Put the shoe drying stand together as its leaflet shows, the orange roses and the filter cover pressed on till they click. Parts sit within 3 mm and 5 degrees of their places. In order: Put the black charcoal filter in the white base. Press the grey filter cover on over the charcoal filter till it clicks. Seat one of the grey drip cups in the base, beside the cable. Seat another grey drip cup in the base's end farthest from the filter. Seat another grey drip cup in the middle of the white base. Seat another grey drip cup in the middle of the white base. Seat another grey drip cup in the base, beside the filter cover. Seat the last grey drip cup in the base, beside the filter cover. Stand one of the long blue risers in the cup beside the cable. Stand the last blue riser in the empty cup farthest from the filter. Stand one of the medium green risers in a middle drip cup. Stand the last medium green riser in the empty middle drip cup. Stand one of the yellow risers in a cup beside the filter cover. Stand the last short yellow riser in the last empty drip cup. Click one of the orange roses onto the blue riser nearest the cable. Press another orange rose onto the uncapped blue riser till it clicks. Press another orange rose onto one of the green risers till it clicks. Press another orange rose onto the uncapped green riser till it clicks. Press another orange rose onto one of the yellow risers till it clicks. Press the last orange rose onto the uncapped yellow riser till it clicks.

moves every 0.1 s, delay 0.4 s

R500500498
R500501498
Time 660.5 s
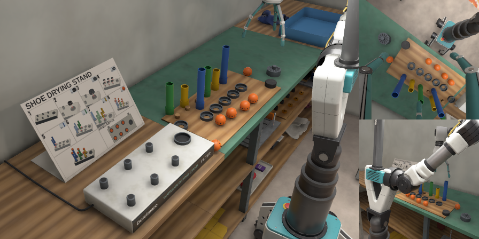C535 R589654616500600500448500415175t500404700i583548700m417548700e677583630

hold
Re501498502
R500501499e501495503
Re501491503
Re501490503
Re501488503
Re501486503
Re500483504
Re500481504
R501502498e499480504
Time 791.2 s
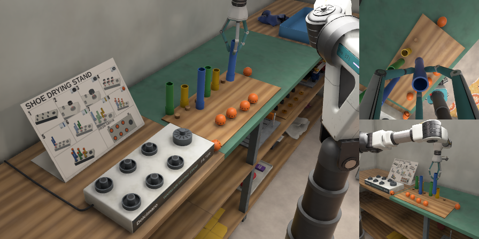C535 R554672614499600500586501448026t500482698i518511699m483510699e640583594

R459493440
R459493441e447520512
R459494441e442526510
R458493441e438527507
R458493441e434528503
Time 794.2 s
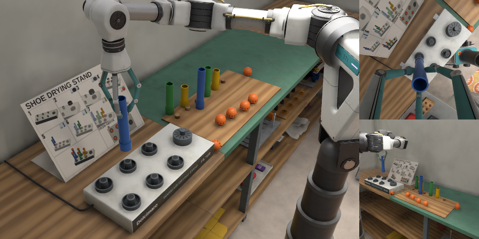C535 R449656473501600499586499449026t500482698i517511698m482509699e511602530

R493536489
R498524496
R501513499
hold
hold
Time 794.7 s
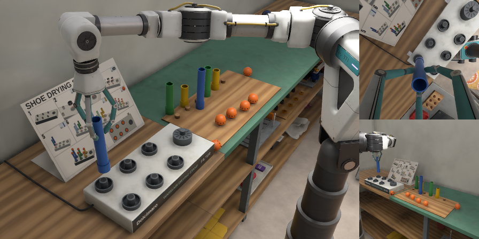C535 R437665457501600500586499449026t500482698i517511698m482510699e508604510

hold
hold
hold
R503500500
hold
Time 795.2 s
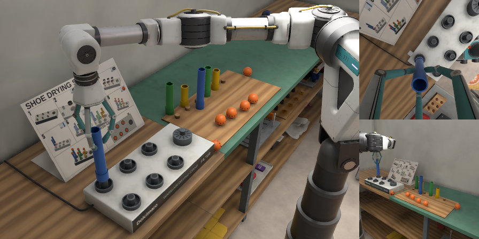C535 R436669456500600499586500449026t500482698i517511698m482510699e508606510

hold
R503500500
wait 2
Ri479484491m525487490
hold
R501501499
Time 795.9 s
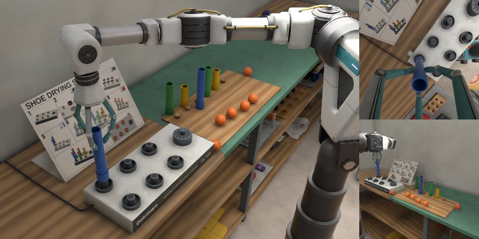C535 R436669457500600499586500449026t500482698i517511698m482510699e508606511

R501502499499500500500
R502504499
R502506499
R502507499i477486490
R502508499
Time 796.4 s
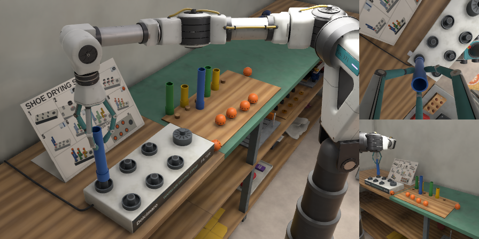C535 R436669457500600499586499449026t500482698i518510698m483510699e508606511

R502508499
R502508499
R501508500
R501507499
R501507499
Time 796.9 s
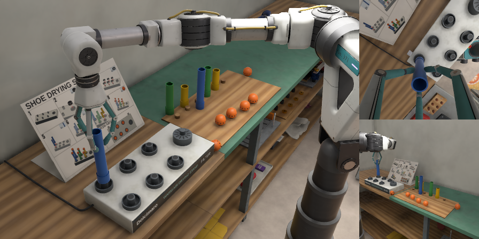C535 R437672457500600498586499449026t500482698i518510698m483510699e508607511

R502507499
R502507499
R502508500
R502508499
R502508499
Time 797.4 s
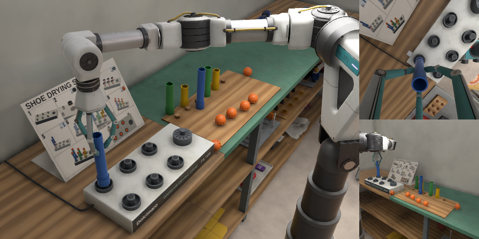C535 R436675457500600498586499449026t500482698i518510698m483510699e508609511

R502507499
R502507499
Rm523486490
R501500499
hold
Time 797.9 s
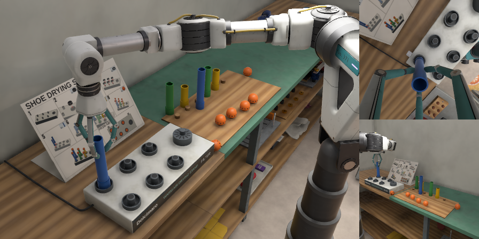C535 R437678457500600498586499449026t500482698i518510698m483510699e508610512

hold
hold
hold
hold
Rt500513496i482489493m519489493
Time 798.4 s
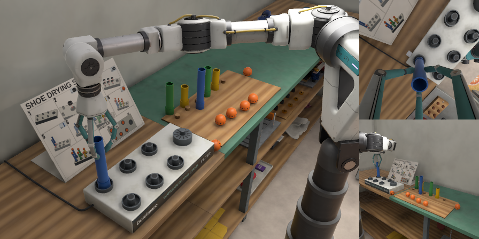C535 R436678456500600498586499449026t500482698i518510698m483510699e508610511

Rt500505499i493496498m507496498
Rt500499500i501500500m499500500
Rt500499500i501500500m499501500
Rt500498500i501501500m499501500
Rt500498500i501501500m499501500
Rt500495500i504502500m495503500
Rt500493500i506504500m494503500
Rt500494500m495503500
Rt500496501i502501501
Ri500500501
hold
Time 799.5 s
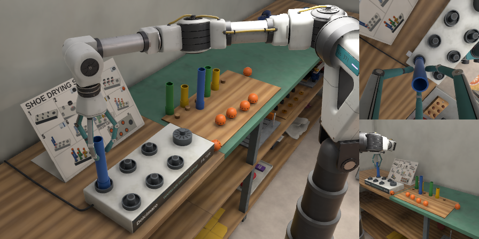C535 R436678457500600498586499449040t500474699i524513699m477513699e508610511

hold
R502487500t500498500i502501500m498501500
R502472500t500492500i507504500m493504500
R502452500m493504500
R503441501
R508439508
R514447518
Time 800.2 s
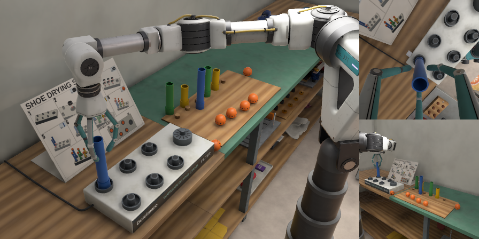C535 R436676457500600498586499449049t500469700i527515700m474515699e508609512

R523465535
R531483549
R536496558
R539503562
R539505562
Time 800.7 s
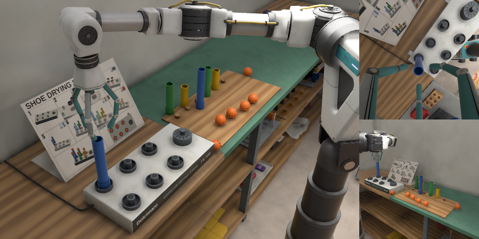C535 R439654460500600498586499449062t500462700i532519700m468519699e508599518

R540506561e528505568
R539505561501500499500e532501565
R540505561e536499563
R539505561
R539506561
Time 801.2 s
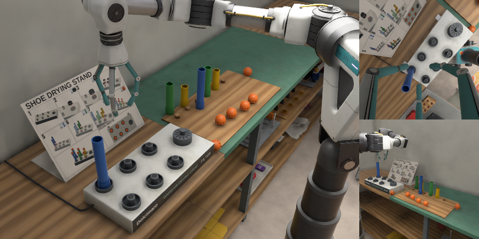C535 R453653484499600498586500449062t500462700i532519700m468519699e517603548

R539506561
R539506561
R539505561
R539505561
R539505561
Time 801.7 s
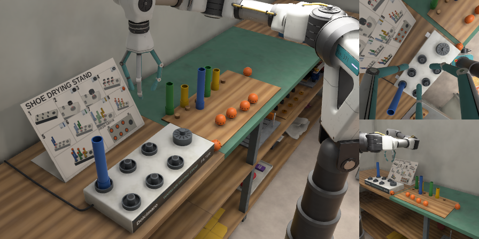C535 R469655509499600499586500449062t500462700i532519700m468519699e534603572

R539505561
R539505561501501500500
R539505561
R539505561
R539505561
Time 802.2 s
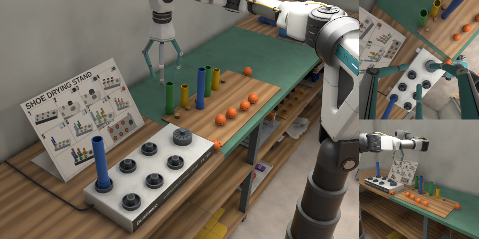C535 R485657534499600499586500449062t500462700i532519700m468519699e556604590

R539505561
R539505561
R539506561
R538508560
R534517554
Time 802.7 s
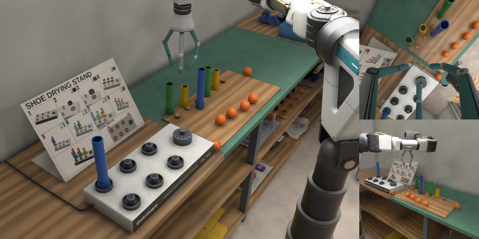C535 R501659560499600499586500448062t500462700i532519700m468519699e583602601

R529527544
R519533529
R511533515
R505524505
R502513501
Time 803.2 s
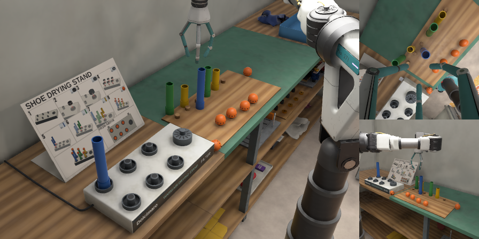C535 R517663584499600499586500448062t500462700i532519700m468519699e605598603

hold
hold
hold
hold
hold
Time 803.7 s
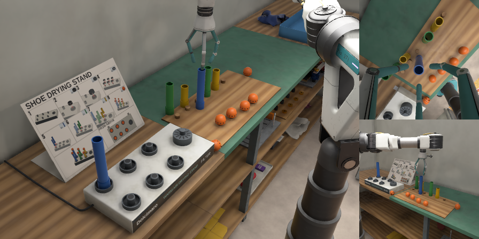C535 R520673590500600499586500448062t500462700i532519700m468519699e609597603

R500500498
hold
R499500498
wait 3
R502512498t500503500i497499500m502499500
R503525498t500505500i496498500m504498500e498503500
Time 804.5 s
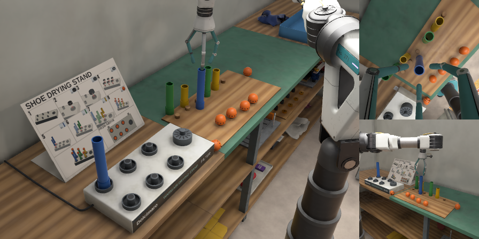C535 R520673590499600499586500448062t500462700i532519700m468519699e609597603

R503538498t500505500i496497500e496504500
R502543498501501500500t500506500i496497500m504498500e494504500
R501539499t500506500i496497500m504498500e493503500
R501532499t500506500i495498500m504498500e494502500
R502520499t500506500i495498500m504498500e497501500
R502510499t500506500i495498500m504498500e499501500
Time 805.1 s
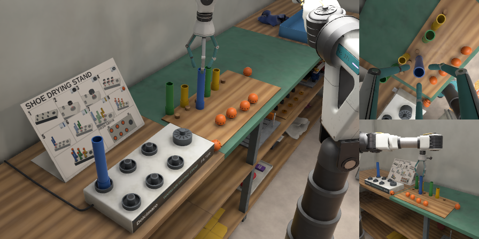C535 R520681589500600499586500448053t500467700i529516700m471517699e608598603

Rt500506500i496497500m504498500
Rt500506500i496497500m504498500
Rt500506500i496497500m504498500
Rt500506500i495498500m504498500
Rt500504499i496498499m503497499
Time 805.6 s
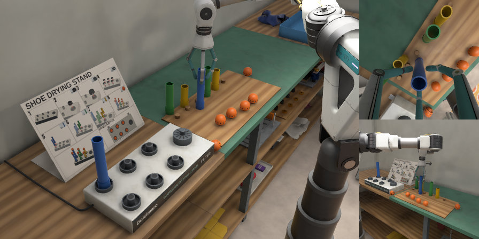C535 R520691589500600500585500447036t500478700i521513700m477514699e606598603

Rt500510496i487492495m513492496
Rt500517493i478487490m522486491
Rt500519493i476485490m525485490
Ri476486490m525485490
Rt500517494
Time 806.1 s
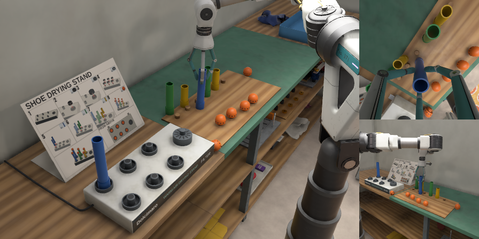C535 R520691589500600500585500447029t500483700i518511700m480512700e606598603

Ri476487491
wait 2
R501487499
R500473498
R498456491i476488491m526486490
R495448482
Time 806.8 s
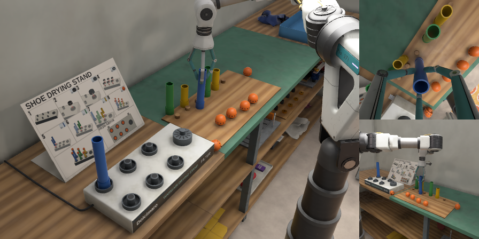C535 R520691589500600500585500447026t500485699i517510699m480512699e606598603

R489450467
R484458453499499499500
R479466442
R478471438
R477474436
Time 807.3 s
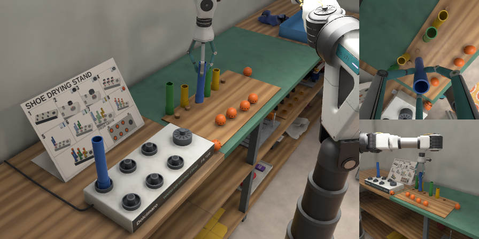C535 R519678586499600500585501447026t500485699i517510699m480512699e606598603

R477476436
R477478435
R477480434499500499500
R477482434e441504480
R477484433e441500476
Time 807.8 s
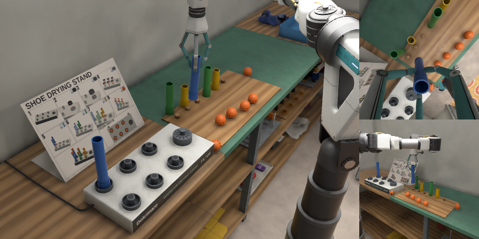C535 R510664564500600500585500448026t500485699i517510699m480512699e587601601

R476485433499500500500
R476487433
R476489433t500516494i475489490m527486489
R476491433
R476492432499500500500t500515495m526487490
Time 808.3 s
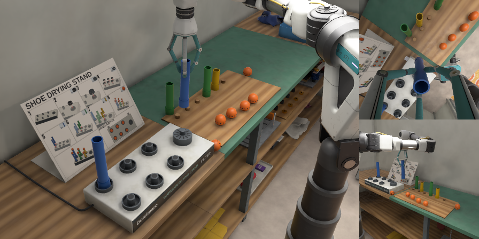C535 R499656537501600499585498448026t500485699i517510699m480512699e561604593

R476493432
R476495432e455496453
R476497432e459486452
R476498432e462485449
R476500432499499501500e466487449
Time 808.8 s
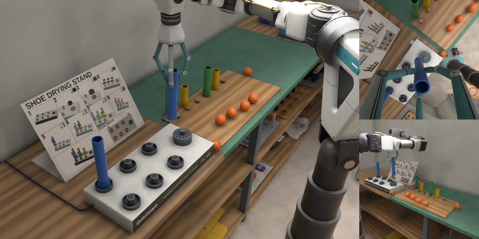C535 R488652510501600498585498448026t500486698i517511699m480512699e537604576

R476502432e468496445
R476505432
R476508432499500500500
R476510433
R477512433
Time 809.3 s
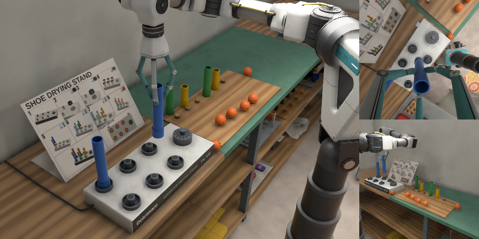C535 R477651483502600498586497449026t500486698i517511699m480513699e520599554

R477515434499500501500
R480524441
R483533452
R490537468
R495535483i475489490m527487489
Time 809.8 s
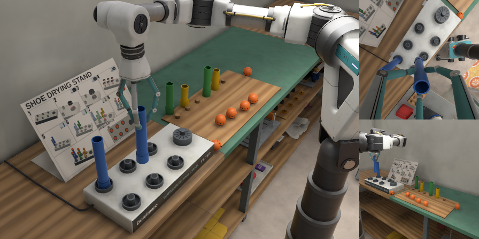C535 R466655456503600497586496449026t500486698i517511699m480513699e510600528

R499524494
hold
hold
hold
Rt499514496i474489490
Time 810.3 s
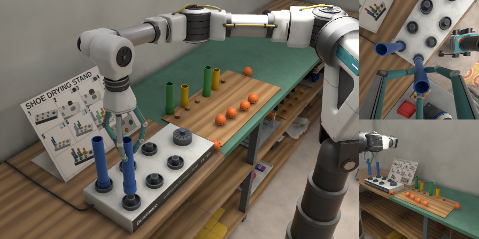C535 R459667440503600496586496449026t500486698i517511699m480513699e508605516

hold
hold
hold
R502500499
hold
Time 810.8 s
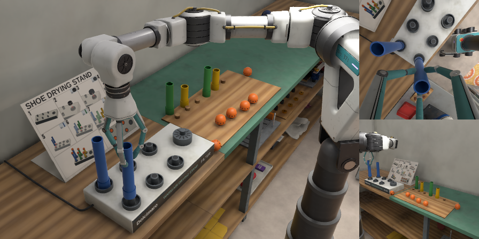C535 R459669440502600496586496449026t500485699i517511699m480513699e508606516

hold
R502501499
R502502499501500499500
R502504499
R502506499
R501507499
R501507499
R501507499t499513496i474490491m528487489
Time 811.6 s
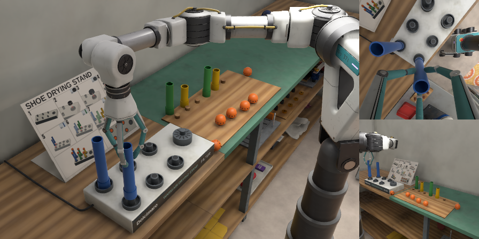C535 R459670440503600497586496449026t500485699i517511699m480513699e508606515

R502508499
R502508499
R502508500
R501508499
R501508499
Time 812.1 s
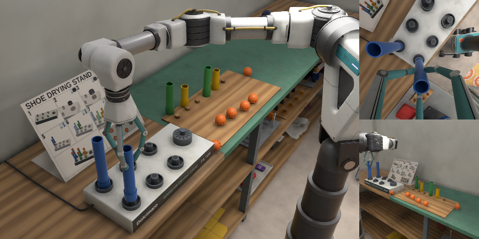C535 R459672440503600497586496449026t500485699i517511699m481513699e508607515

R501508499
R502507499
R502507499
R502507499
R501508499
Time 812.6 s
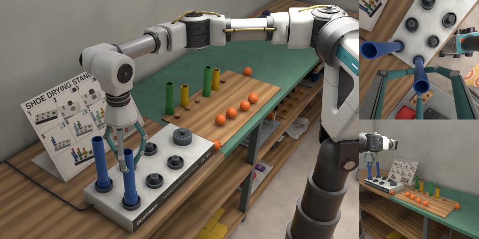C535 R459676440503600497586496449026t500485699i517511699m481513699e508609515

R501508499
R501507499
R501500499
hold
hold
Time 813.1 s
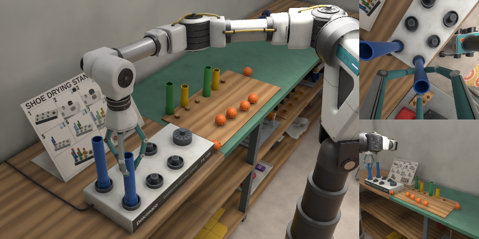C535 R459678440503600497586496449026t500485699i517511699m481513699e508610515

R502501499
hold
Rt499512496i474490490m528488488
Rt499512496i475491490m527488489
Rt500506499i488495497m513494496
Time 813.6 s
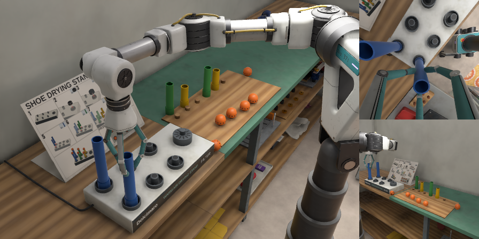C535 R459678440503600497586496449026t500485699i517511699m481513699e508610515

Rt500499500i500500501m500500501
Ri501501500m499500500
Rt500499500i501501500m499501500
Rt500498500i501501500m499501500
Rt500497500i502502500m498502500
Rt500488500i507504500m492504500
Ri506503500m493503500
Rm497501500
Rm501498500
Rm503498500
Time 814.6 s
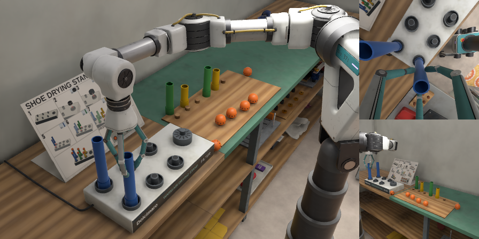C535 R459678440503600497586496449034t500481699i520513700m477515699e508610515

hold
hold
R502487500t500496500i504501499m497501500
R502472500t500491500i508504499m493504500
R501452500i507503500
R502442501
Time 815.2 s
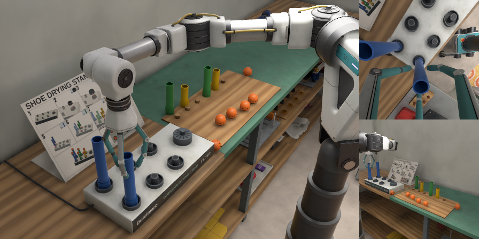C535 R459678440503600497586496449046t500471699i525515700m474515699e508610515

R505441508
R509448517
R515465535
R520483550
R524498561
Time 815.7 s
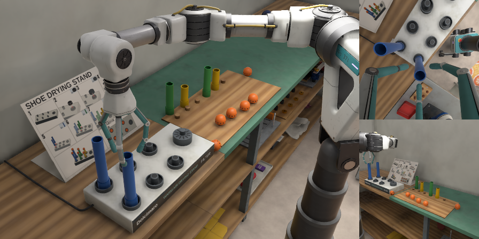C535 R460661441503600497586496449063t500462699i533519700m467519699e508602516

R526505565500500500500
R526508566
R527509565501500500500
R527509565
R527509565
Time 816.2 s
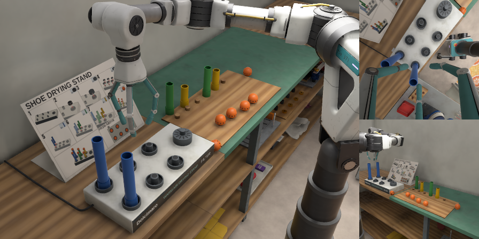C535 R467653460502600496586496449063t500462699i533519700m467519699e512600536

R526509566
R526509566501500500500
R526509566
R527509565
R527508565
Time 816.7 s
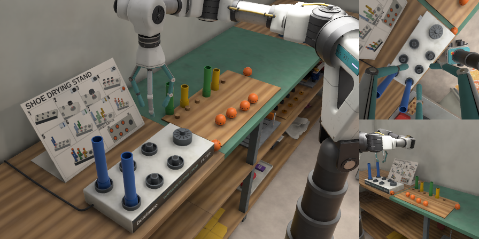C535 R478656487501600497586497449063t500462699i533519700m467519699e525603562

R527509565
R526509566501501500500
R526509566
R527509566
R526508565
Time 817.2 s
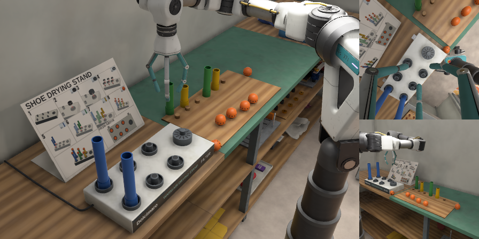C535 R489660515501600497586498449063t500462699i533519700m467519699e545605583

R526508565501500500500
R526508565
R527509566
R527509566
R527509566
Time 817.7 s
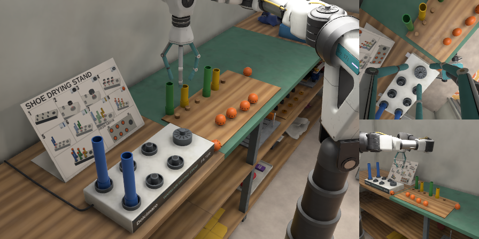C535 R500663542501600498585498448063t500462699i533519700m467519699e569604596

R526509566501500501500
R526508566e551492506
R526508566e547494503
R526508565e544497502
R526509566
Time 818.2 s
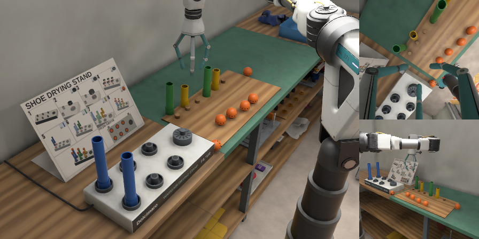C535 R511667569501600498586499448063t500462699i533519700m467519699e593600602

R526509566
R526512564
R524521557
R520530547501500501500
R514535531
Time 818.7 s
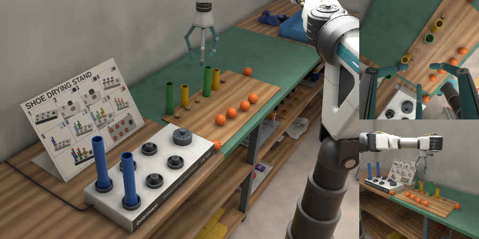C535 R521670596500600498586499448063t500462699i533519700m467519699e611598603

R507534516e501505500
R503524506e499504500
hold
R501504499
hold
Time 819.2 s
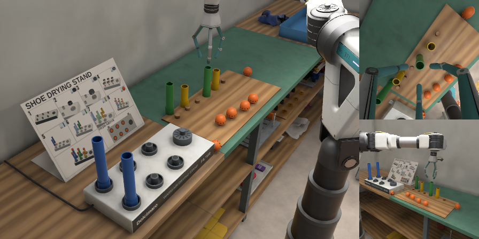C535 R529681615499600498586500448063t500462699i533519700m467519699e617597602

hold
hold
hold
hold
R500500498
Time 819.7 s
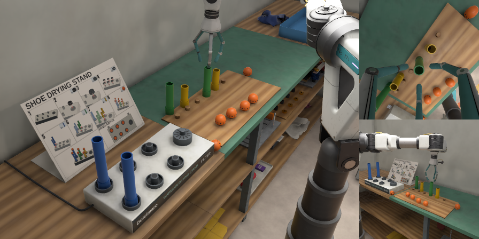C535 R529684615499600499586500448063t500462699i533519700m467519699e617597602

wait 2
R500511498501501500500t500504500i495498500m504497500
R500522497
R501534497t500504500i495498500m504498500
R501538498t500504500i495497500m504498500
R501535499t500504500m504498500
R501529499t500504500i495497500m504498500
R501519499t500504500i495497500m504498500
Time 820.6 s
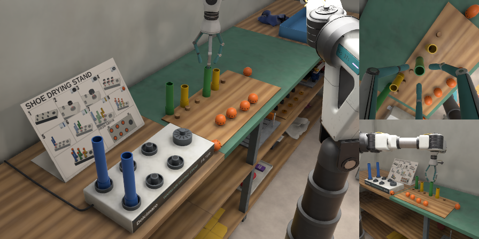C535 R529688615499600500585500448055t500465699i529517700m471517699e616598602

Rt500504500m504498500
Rt500504500i495497500m504497500
Rt500504500i496497500m504497500
Rt500504500i495497500m504498500
Rt500504500i495497500m504498500
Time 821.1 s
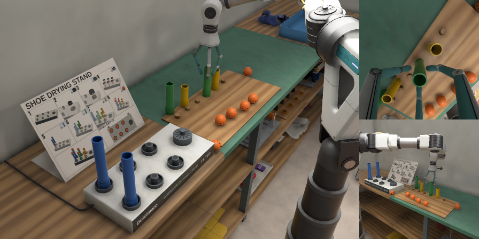C535 R529701615499600500585500447041t500472699i522513700m476514699e613598602

Rt500504500i499500500m504498500
Rt500502499i495497498m505497498
Rt500509497i486492494m514492495
Rt500513496i481489492m518490493
Ri482490493m517491494
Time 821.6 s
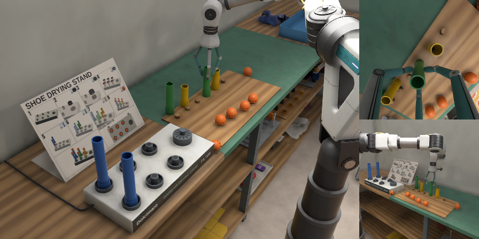C535 R529701615499600500585501447030t500477699i517510700m481511700e613598602

Ri483490494
hold
hold
R501486499e503503500
R500472498
